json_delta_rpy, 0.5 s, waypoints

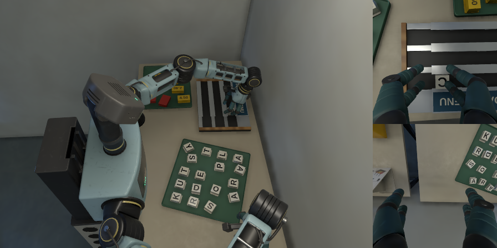R 427 -262 302, 0 0 -100, 0 100 0, 112, tips 19 -66 131, 19 66 131, -19 66 131, -19 -66 131. L 506 409 74, -36 4 -93, 9 100 1, 41, tips 19 29 131, 19 -29 131, -19 -28 131, -19 28 131. Base. Camera 225 -491 1162, 5 60 -80, 100 -8 0

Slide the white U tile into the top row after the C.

{"right": {"position": {"x": 0.0, "y": 0.1, "z": 0.1}, "rotation": {"roll": 0.0, "pitch": -0.1, "yaw": 0.0}, "thumb": {"thumb_x": 0.0, "thumb_y": 0.1, "thumb_z": 0.0}, "index": {"index_x": 0.0, "index_y": -0.1, "index_z": 0.0}, "middle": {"middle_x": 0.0, "middle_y": -0.1, "middle_z": 0.0}, "ring": {"ring_x": 0.0, "ring_y": 0.1, "ring_z": 0.0}}, "left": {"position": {"x": -124.2, "y": -155.0, "z": 7.0}, "rotation": {"roll": -0.5, "pitch": 0.4, "yaw": -6.4}, "thumb": {"thumb_x": 0.0, "thumb_y": 0.1, "thumb_z": 0.0}, "index": {"index_x": 0.0, "index_y": -0.3, "index_z": 0.0}, "middle": {"middle_x": 0.0, "middle_y": -1.0, "middle_z": 0.2}, "ring": {"ring_x": 0.0, "ring_y": 0.1, "ring_z": 0.1}}}
